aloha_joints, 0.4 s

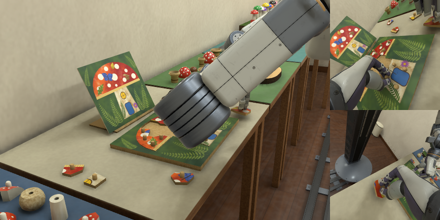R joints 51 65 -87 112 100 -55 -81, 327 -213 46, 0 -1 -100, -41 91 0, 4, tips 15 36 125, 24 53 126, 6 56 126, -10 41 61, -22 40 55. L joints 44 37 -87 115 17 -57 53, 414 23 31, 1 -2 -100, -80 61 -2, 7, tips 15 -33 125, 24 -54 126, 7 -57 126, -10 -41 61, -21 -41 55. Torso joints 778. Base. Camera 82 882 483, 41 -83 -38, -90 -44 -2
[0.767, 0.637, -1.517, 2.002, 0.295, -0.990, 0.928, 0.07, 0.015, -0.033, 0.125, 0.024, -0.054, 0.126, 0.007, -0.057, 0.126, -0.010, -0.041, 0.061, -0.021, -0.041, 0.055, 0.885, 1.128, -1.521, 1.959, 1.754, -0.959, -1.416, 0.04, 0.015, 0.036, 0.125, 0.024, 0.053, 0.126, 0.006, 0.056, 0.126, -0.010, 0.041, 0.061, -0.022, 0.040, 0.055, 0.778, 0.000, 0.000, 0.000]

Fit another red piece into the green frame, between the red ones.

[0.780, 0.670, -1.478, 2.060, 0.315, -1.060, 0.965, 0.36, 0.015, -0.022, 0.124, 0.024, -0.071, 0.126, 0.007, -0.072, 0.126, -0.010, -0.041, 0.064, -0.021, -0.039, 0.058, 0.966, 0.973, -1.478, 1.892, 1.664, -0.888, -0.945, 0.00, 0.016, 0.042, 0.123, 0.023, 0.049, 0.125, 0.006, 0.053, 0.125, -0.010, 0.040, 0.061, -0.022, 0.040, 0.055, 0.778, 0.000, 0.000, 0.000]
